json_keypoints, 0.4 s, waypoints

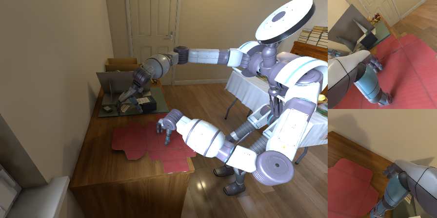R 929 -114 137, -14 2 -99, 97 -21 -14, 118, tips 23 -12 152, 30 128 154, 5 126 155. L 736 31 23, 10 0 -99, -12 99 -2, 87, tips 22 -2 153, 30 -110 155, 6 -110 154. Base. Camera 926 737 726, -21 -80 -56, -97 23 4
{"right": {"points": [945.6, -116.0, 256.2, 862.0, -98.9, 147.0, 995.9, -128.6, 127.8], "thumb": [22.5, -11.9, 152.3], "index": [29.9, 128.2, 153.7], "middle": [5.0, 125.7, 154.6]}, "left": {"points": [723.3, 31.7, 142.2, 729.2, 84.5, 21.9, 742.5, -21.9, 23.7], "thumb": [22.0, -2.2, 152.6], "index": [30.3, -109.6, 154.5], "middle": [5.8, -110.0, 154.4]}, "base": [0.0, 0.0, 0.000]}

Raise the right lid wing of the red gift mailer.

{"right": {"points": [949.9, -116.9, 249.4, 865.7, -99.2, 141.5, 997.0, -129.0, 120.3], "thumb": [21.5, -7.4, 153.0], "index": [29.8, 125.2, 154.3], "middle": [5.5, 126.9, 154.2]}, "left": {"points": [724.7, 32.6, 135.1, 731.2, 83.4, 14.9, 743.6, -19.1, 16.7], "thumb": [21.0, -6.5, 152.9], "index": [29.3, -109.7, 154.5], "middle": [5.8, -109.7, 154.4]}}
